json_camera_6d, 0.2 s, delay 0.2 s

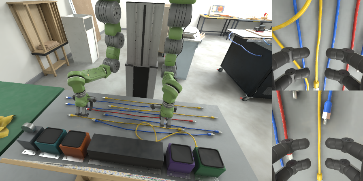R -316 142 804, -3 79 61, -13 60 -79, 22, tips 19 -19 131, 18 19 131, -18 20 131, -18 -19 131. L 165 193 756, -2 79 61, 13 -60 79, 23, tips 18 19 131, 18 -20 131, -18 -20 131, -18 19 130. Base. Camera 662, 3 -79 -61
{"right": {"position": [-0.316, 0.142, 0.804], "rotation": [0.991, 0.100, -0.084, -0.128, 0.601, -0.789], "gripper": 0.022, "thumb": [0.019, -0.019, 0.131], "index": [0.018, 0.019, 0.131], "middle": [-0.018, 0.020, 0.131], "ring": [-0.018, -0.019, 0.131]}, "left": {"position": [0.165, 0.193, 0.756], "rotation": [-0.991, -0.100, 0.090, 0.132, -0.601, 0.788], "gripper": 0.023, "thumb": [0.018, 0.019, 0.131], "index": [0.018, -0.020, 0.131], "middle": [-0.018, -0.020, 0.131], "ring": [-0.018, 0.019, 0.130]}, "base": [0.000, 0.000, 0.000]}

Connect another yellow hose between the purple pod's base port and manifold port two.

{"right": {"position": [-0.337, 0.148, 0.811], "rotation": [0.991, 0.102, -0.083, -0.128, 0.603, -0.787], "gripper": 0.023, "thumb": [0.019, -0.019, 0.131], "index": [0.018, 0.019, 0.131], "middle": [-0.018, 0.020, 0.131], "ring": [-0.018, -0.019, 0.131]}, "left": {"position": [0.165, 0.193, 0.756], "rotation": [-0.991, -0.101, 0.091, 0.134, -0.601, 0.788], "gripper": 0.023, "thumb": [0.018, 0.019, 0.131], "index": [0.018, -0.020, 0.131], "middle": [-0.018, -0.020, 0.131], "ring": [-0.018, 0.020, 0.131]}, "base": [0.000, 0.000, 0.000]}
